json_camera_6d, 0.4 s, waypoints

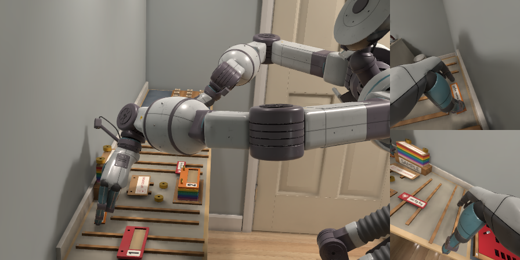R -19 32 1725, -4 98 21, -100 -5 4, 84, tips 21 -13 152, 21 128 153, 8 55 93. L -247 208 1294, -35 89 31, -8 -35 93, 45, tips 23 -14 154, 21 -103 154, 9 -55 93. Base. Camera 681, 4 -94 -35
{"right": {"position": [-0.019, 0.032, 1.725], "rotation": [-0.047, 0.211, -0.976, -0.998, -0.052, 0.037], "gripper": 0.084, "thumb": [0.021, -0.013, 0.152], "index": [0.021, 0.128, 0.153], "middle": [0.008, 0.055, 0.093]}, "left": {"position": [-0.247, 0.208, 1.294], "rotation": [-0.933, -0.302, -0.195, -0.080, -0.354, 0.932], "gripper": 0.045, "thumb": [0.023, -0.014, 0.154], "index": [0.021, -0.103, 0.154], "middle": [0.009, -0.055, 0.093]}, "base": [0.000, 0.000, 0.000]}

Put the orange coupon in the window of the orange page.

{"right": {"position": [-0.020, 0.033, 1.725], "rotation": [-0.047, 0.211, -0.976, -0.998, -0.051, 0.037], "gripper": 0.084, "thumb": [0.021, -0.013, 0.152], "index": [0.021, 0.130, 0.153], "middle": [0.008, 0.055, 0.093]}, "left": {"position": [-0.238, 0.197, 1.292], "rotation": [-0.932, -0.307, -0.192, -0.080, -0.343, 0.936], "gripper": 0.053, "thumb": [0.022, -0.008, 0.154], "index": [0.021, -0.108, 0.154], "middle": [0.009, -0.055, 0.093]}, "base": [0.000, 0.000, 0.000]}
